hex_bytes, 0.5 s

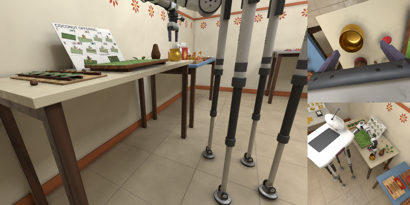R 159 -78 1256, 0 100 -1, -52 0 -85, 110. Base. Camera 866, -2 33 94, 100 5 0

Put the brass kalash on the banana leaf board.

8008008008008008000008066F6800
